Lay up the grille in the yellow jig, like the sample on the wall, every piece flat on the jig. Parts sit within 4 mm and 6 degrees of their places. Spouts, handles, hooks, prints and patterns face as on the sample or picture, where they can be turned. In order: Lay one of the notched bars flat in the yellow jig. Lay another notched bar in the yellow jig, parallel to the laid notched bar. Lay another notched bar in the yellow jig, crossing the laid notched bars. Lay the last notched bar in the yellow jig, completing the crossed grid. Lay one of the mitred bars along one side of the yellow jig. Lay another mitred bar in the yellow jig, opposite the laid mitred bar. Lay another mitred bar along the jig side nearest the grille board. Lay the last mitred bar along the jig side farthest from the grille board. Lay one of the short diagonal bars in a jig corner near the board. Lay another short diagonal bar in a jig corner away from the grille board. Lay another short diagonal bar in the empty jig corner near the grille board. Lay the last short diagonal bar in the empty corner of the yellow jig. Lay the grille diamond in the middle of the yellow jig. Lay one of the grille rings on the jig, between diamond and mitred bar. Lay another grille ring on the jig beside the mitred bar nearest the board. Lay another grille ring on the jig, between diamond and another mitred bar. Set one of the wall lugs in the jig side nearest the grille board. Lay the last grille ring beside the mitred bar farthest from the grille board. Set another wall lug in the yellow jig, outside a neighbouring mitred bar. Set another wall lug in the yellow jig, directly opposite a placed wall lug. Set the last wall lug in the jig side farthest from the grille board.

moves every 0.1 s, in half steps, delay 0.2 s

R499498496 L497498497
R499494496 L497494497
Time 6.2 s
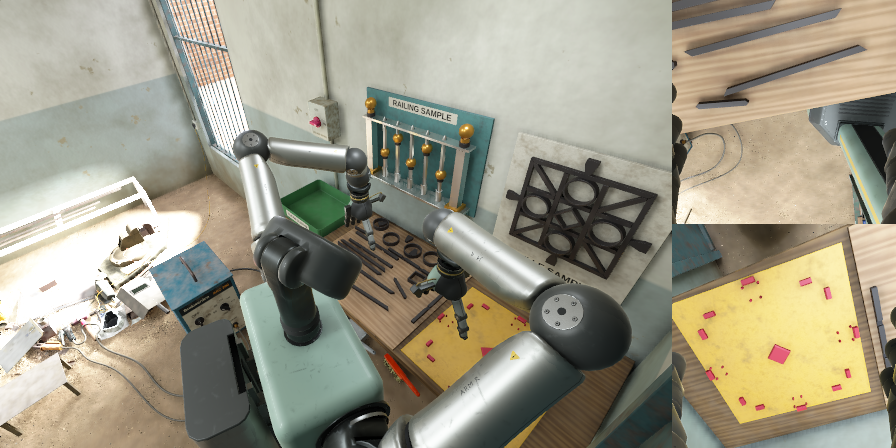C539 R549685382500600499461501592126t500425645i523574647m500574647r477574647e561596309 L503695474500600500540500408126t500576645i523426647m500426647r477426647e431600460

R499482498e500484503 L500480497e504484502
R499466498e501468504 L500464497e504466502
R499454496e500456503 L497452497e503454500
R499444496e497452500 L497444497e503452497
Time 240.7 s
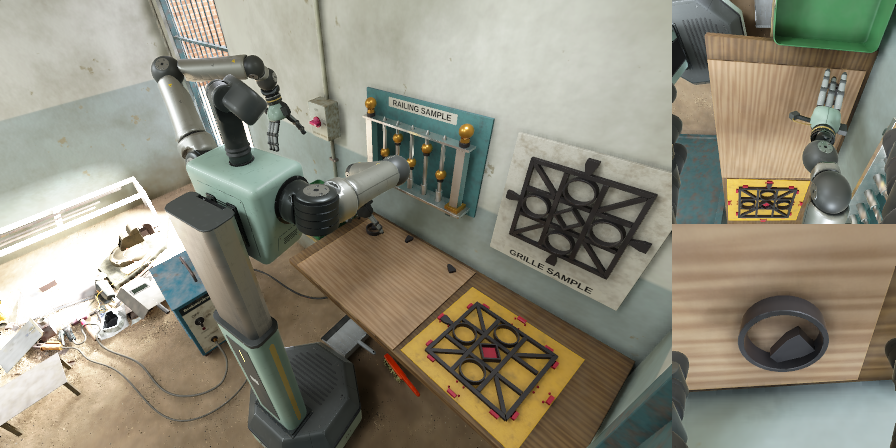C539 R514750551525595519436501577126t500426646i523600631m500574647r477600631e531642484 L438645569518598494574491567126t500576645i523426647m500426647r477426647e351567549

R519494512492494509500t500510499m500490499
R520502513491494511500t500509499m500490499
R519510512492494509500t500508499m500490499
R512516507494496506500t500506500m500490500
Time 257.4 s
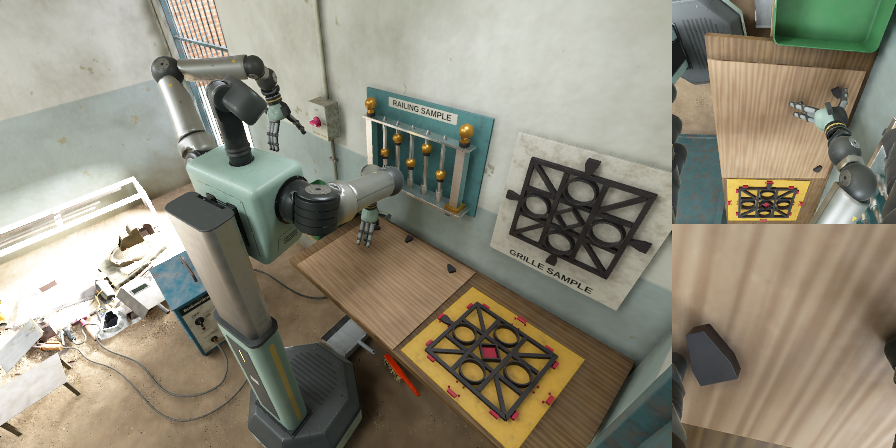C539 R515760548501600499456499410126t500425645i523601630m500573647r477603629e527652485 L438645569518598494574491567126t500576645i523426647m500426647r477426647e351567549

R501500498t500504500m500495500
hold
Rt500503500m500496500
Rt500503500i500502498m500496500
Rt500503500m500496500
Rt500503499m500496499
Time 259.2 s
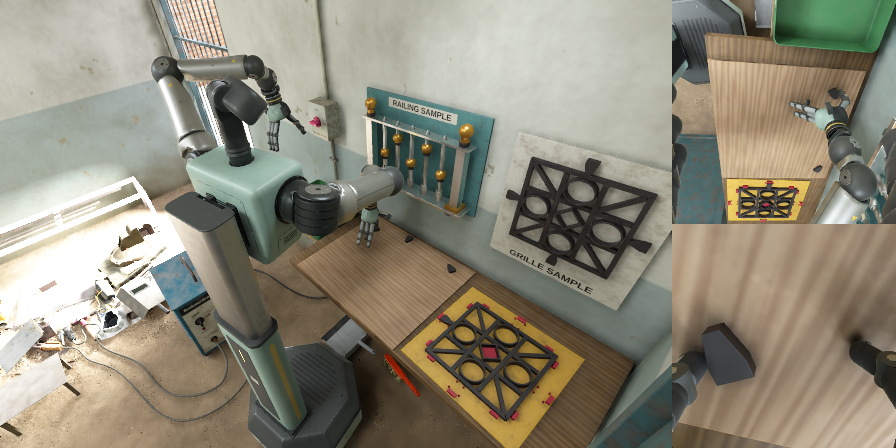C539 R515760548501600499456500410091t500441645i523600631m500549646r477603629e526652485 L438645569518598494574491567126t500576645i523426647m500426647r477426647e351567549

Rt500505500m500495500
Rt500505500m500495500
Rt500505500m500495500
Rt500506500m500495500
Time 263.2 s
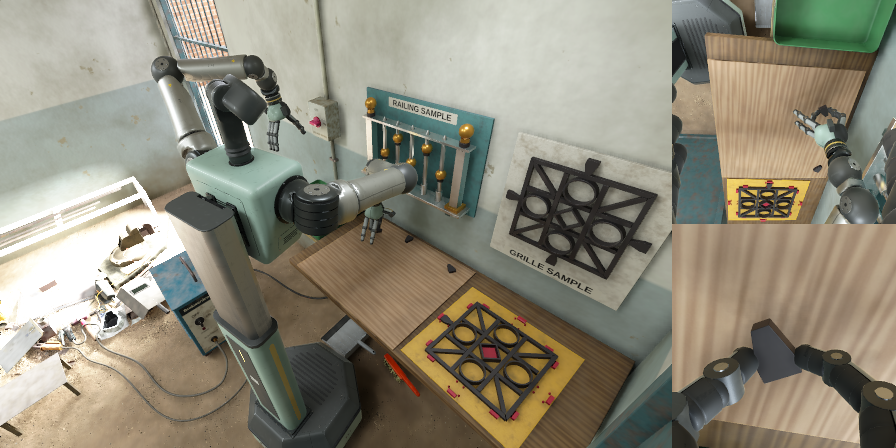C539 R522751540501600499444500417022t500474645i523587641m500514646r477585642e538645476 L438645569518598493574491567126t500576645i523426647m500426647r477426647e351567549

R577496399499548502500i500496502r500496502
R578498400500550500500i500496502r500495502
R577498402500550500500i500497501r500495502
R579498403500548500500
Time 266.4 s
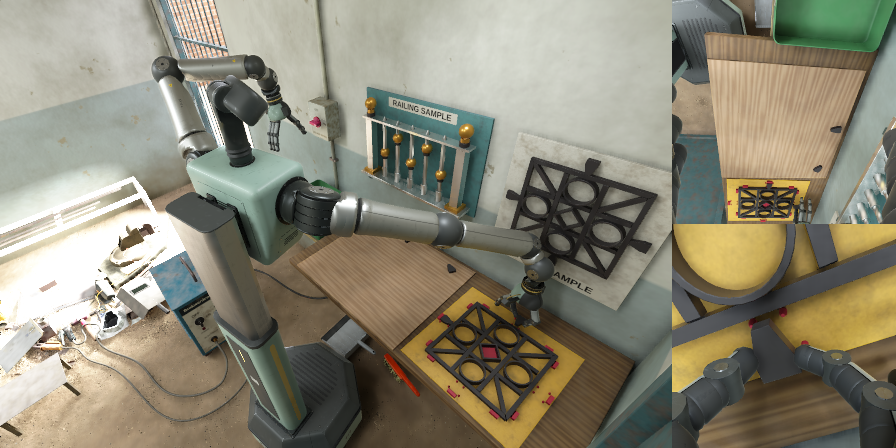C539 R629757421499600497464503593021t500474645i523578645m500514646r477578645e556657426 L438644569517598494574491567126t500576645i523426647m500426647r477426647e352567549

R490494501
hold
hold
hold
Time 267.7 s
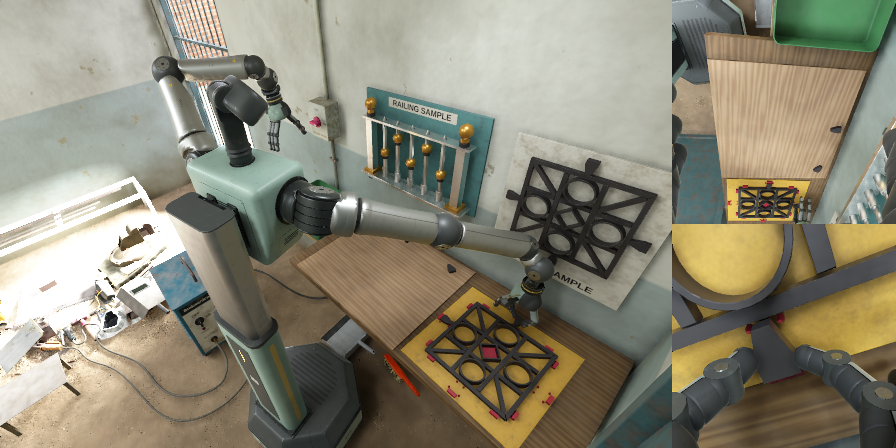C539 R628758421497600497463502593021t500474645i523578645m500514646r477578645e555658426 L438645569517598494574491567126t500576645i523426647m500426647r477426647e352567549

R494504499
R496504500
R496504500
R496504500
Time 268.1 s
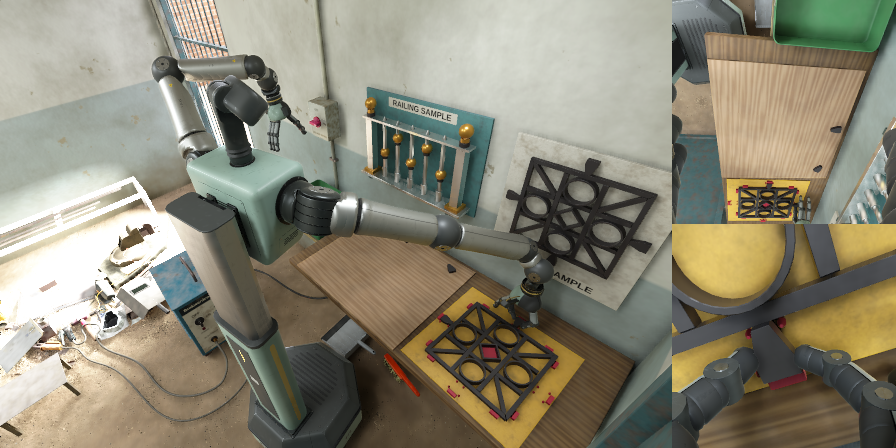C539 R628760421497600497463502593021t500474645i523578645m500514646r477578645e555659426 L438645569517598494574491567126t500576645i523426647m500426647r477426647e351567549

R496502500
hold
hold
Rt500508498m500488496
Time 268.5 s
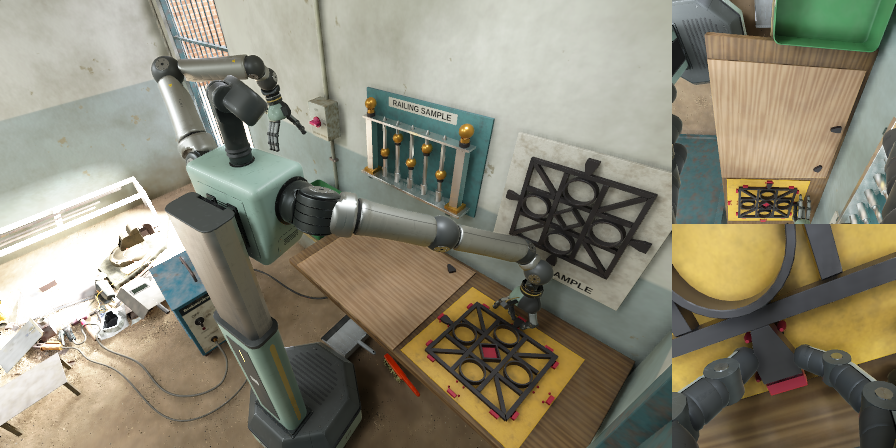C539 R628761421497600497463502593021t500474645i523578645m500514646r477578645e555660426 L438644569518598494574491567126t500576645i523426647m500426647r477426647e352567549

Rt500499500m500499500
Rm500501500
hold
Rt500499500m500501500
Rm500502500
Rt500495500i500502499m500506500r500502499
Rt500494500i500512494m500511501r500512494
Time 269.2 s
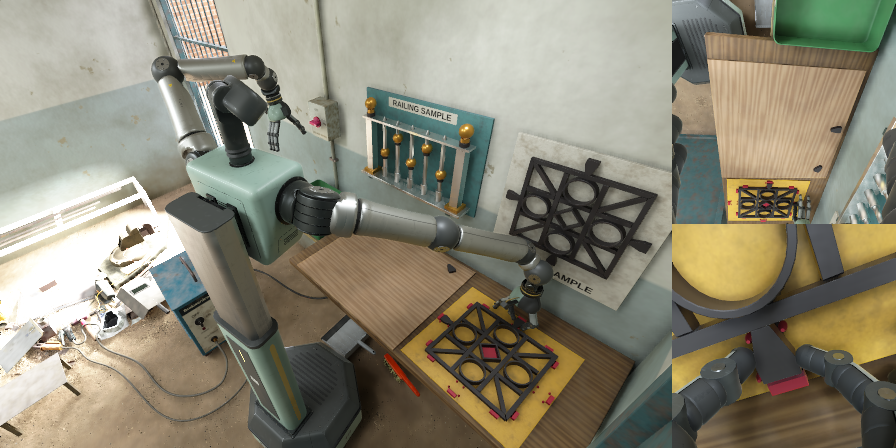C539 R628761421497600497463502593025t500472645i523578645m500515646r477578645e555660426 L438645569518598494574491567126t500576645i523426647m500426647r477426647e352567549

Rt500494500i500514492m500514501r500517491
Rt500494501i500514492m500513501
Ri500513491m500511501r500512491
Rt500502501i500513491m500503501r500509492
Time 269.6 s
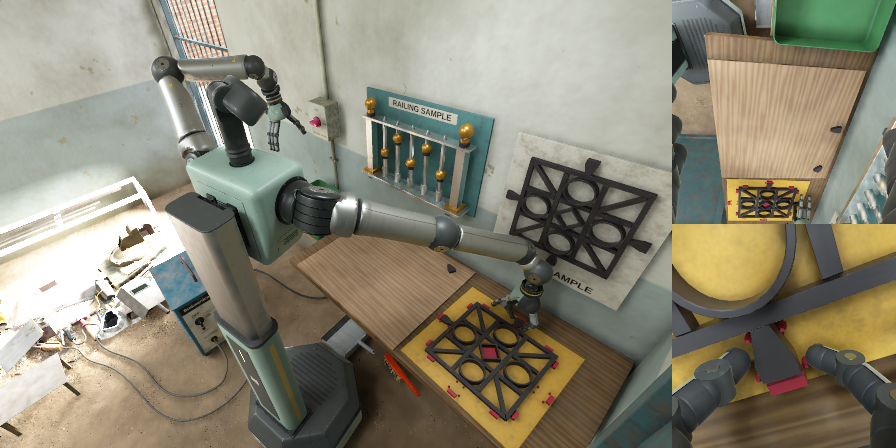C539 R628761421497600497463502593038t500468645i523588640m500523646r477591638e555660426 L438645569518598494574491567126t500576645i523426647m500426647r477426647e352567549

R497494501t500505500m500499501
R497486501
R497476501t500504499m500495499
R494466501t500509498i500496503m500486496r500503498
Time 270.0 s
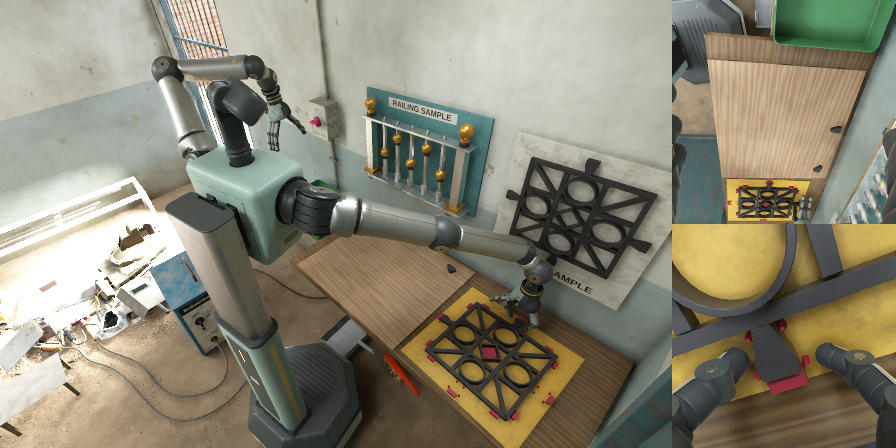C539 R628760421497600497463502593041t500469645i523601630m500528647r477597634e555660426 L438645569517598494574491567126t500576645i523426647m500426647r477426647e352567549

R493466500t500502500i500501500m500499500r500505495
R494470499m500503501r500504496
R494480499r500504497
hold
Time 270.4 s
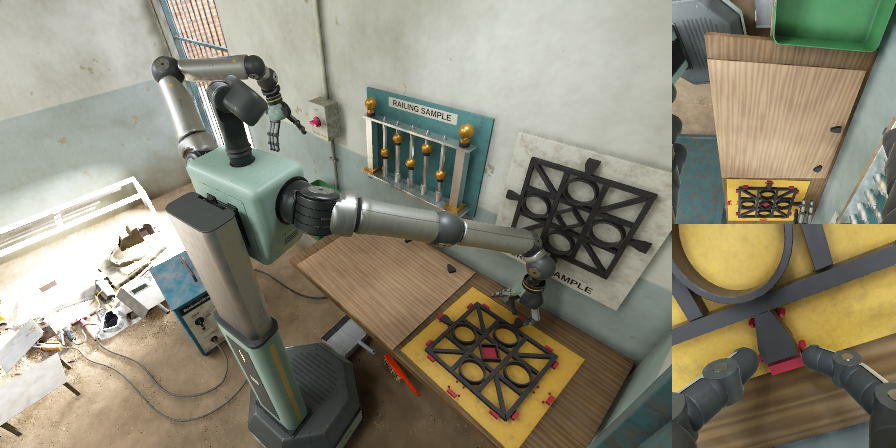C539 R628755421497600497463502593029t500474644i523600631m500521645r477600632e556655426 L438644569517598494574491567126t500576645i523426647m500426647r477426647e352567549

R496496500
hold
hold
Rt500503501i500496503m500499501r500496504
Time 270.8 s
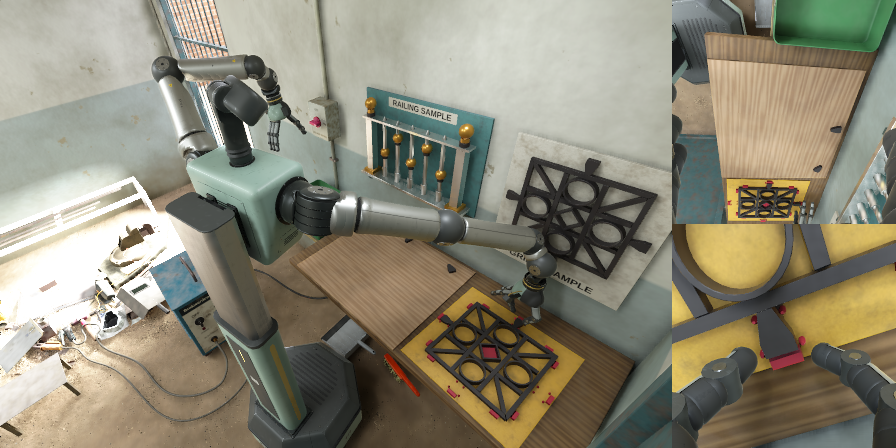C539 R628753421497600497463502593035t500473645i523602629m500526647r477603629e557654426 L438644569517598494574491567126t500576645i523426647m500426647r477426647e352567549

Rt500519502i500482513m500500505r500476517
Rt500540499i500442527m500489507r500441527
Rt500557489i500420524m500484507r500421524
Rt500553483i500425514m500484504r500428512
Rt500538482
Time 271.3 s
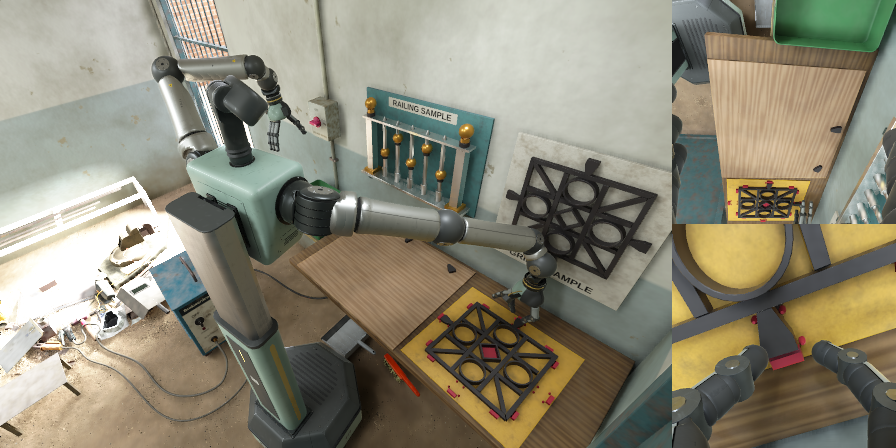C539 R628753421497600497463502593022t500486647i523585642m500526651r477582644e557654426 L438644569517598494574491567126t500576645i523426647m500426647r477426647e352567549

Rt500524485m500483498
Rt500513491i500491498m500486498r500490498
Rt500507493i500490491m500475490r500489491
Rt500492500i500494475m500476474r500494475
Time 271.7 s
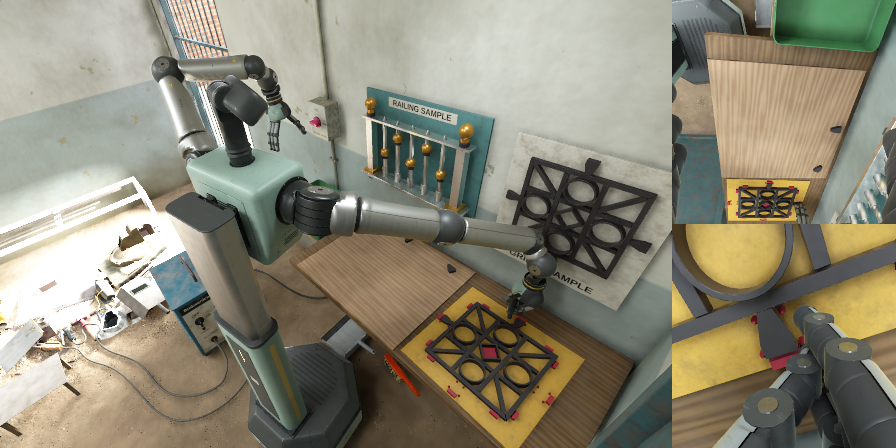C539 R628753421497600497463502593000t500520644i523513656m500530658r477514656e557654426 L438644569517598494574491567126t500576645i523426647m500426647r477426647e352567549

Rt500482500i500498460m500479458r500498460
Rt500482501i500508462m500487457r500509462
Rt500484502i500511476m500484465r500511476
Rt500495498m500496483
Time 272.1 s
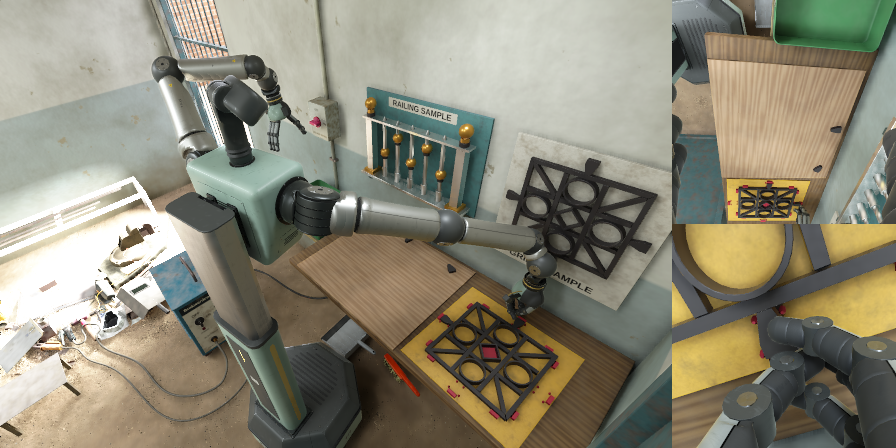C539 R628753421497600497463502593000t500517641i523500633m500527646r477500633e557654426 L438644569517598494574491567126t500576645i523426647m500426647r477426647e352567549

Rt500494500m500502497
Ri500502499m500501497r500502499
R492496497501500498500t500496502r500501499e504490490
R487488499m500499497e510470469
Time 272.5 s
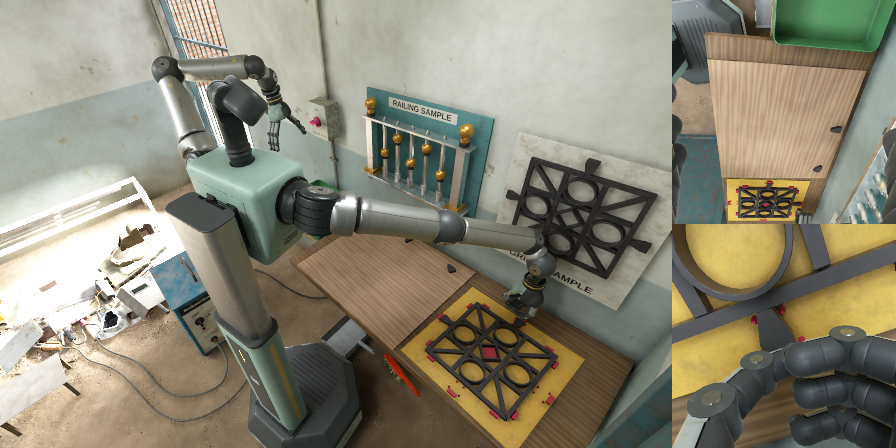C539 R628753421497600497463502593000t500502642i523510609m500513613r477510609e557654426 L438644569517598494574491567126t500576645i523426647m500426647r477426647e352567549

R472482499t500500501e513456433
R463480503502496497500m500499499e508456397
R462476505503494495500t500501501e496462392
R462476505503496495500e490474414
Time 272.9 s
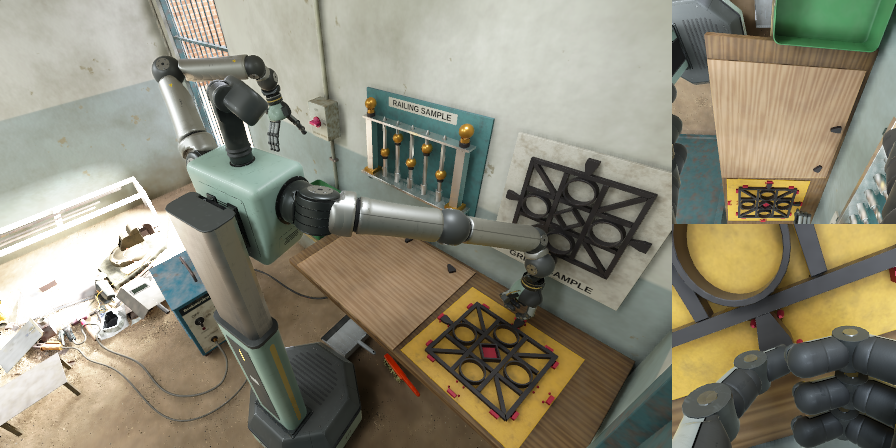C539 R626752421497600497463502593000t500498644i523511609m500513609r477511608e559648418 L438645569517598494574491567126t500576645i523426647m500426647r477426647e351567549

R448482508503496495500t500501501m500499499e483482417
R433484510503494492500e472480405
R423484514504492490500e471472414
R410486520507492488500
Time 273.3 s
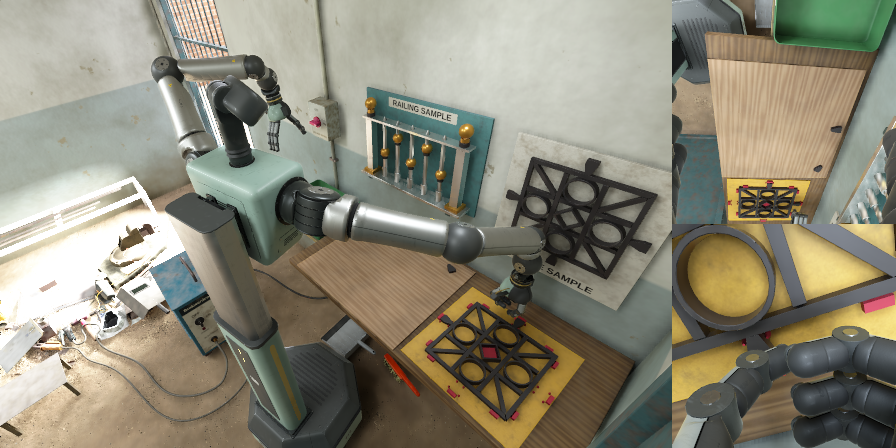C539 R617748421501600499460502592000t500499645i523511609m500512609r477511608e556641395 L438644568517598494574491567126t500576645i523426647m500426647r477426647e352567549

R402490529510490487500
R401494542508488486500
R412496558508488486500
R431498577510488487500
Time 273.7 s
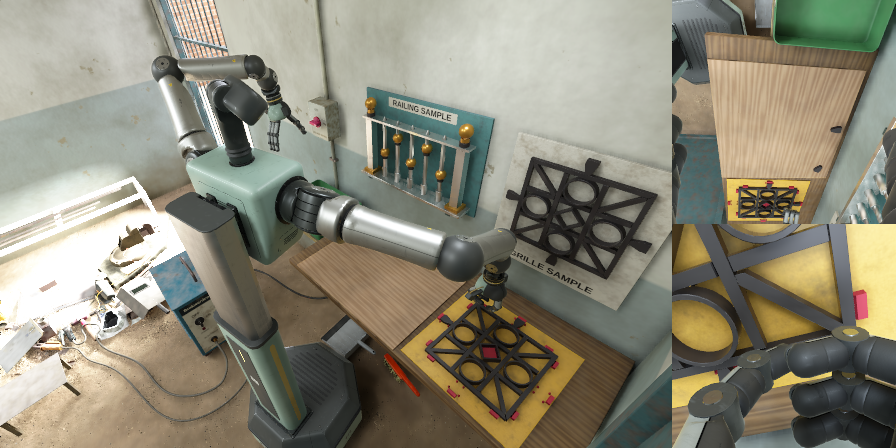C539 R600746426511599503454502589000t500500645i523511609m500512608r477511608e549634377 L438644569517598494574491567126t500576645i523426647m500426647r477426647e352567549

R452498588511488486500
R471500600511488486500
R488500599509490489500
R500502599508490491500
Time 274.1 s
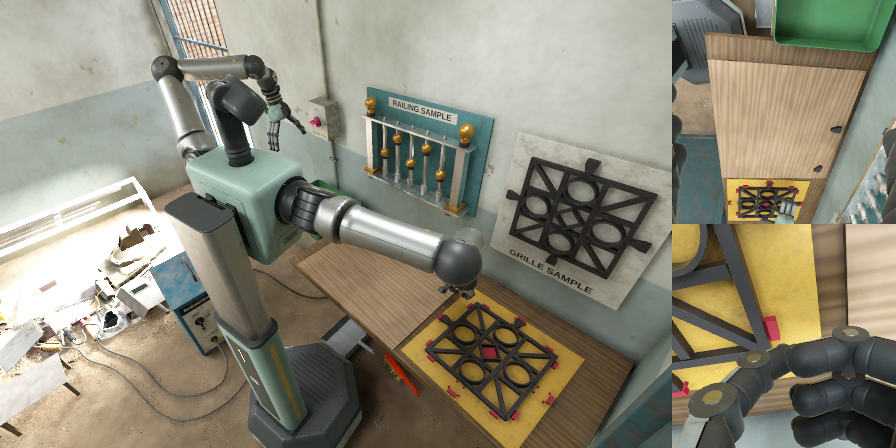C539 R585746441521597511447502585000t500500645i523511609m500512608r477511608e548633375 L438645569517598494574491567126t500576645i523426647m500426647r477426647e352567549

R510502598507492488500
R517504598507492488500e523532566
R520506597508492491500
R521508591507492493500
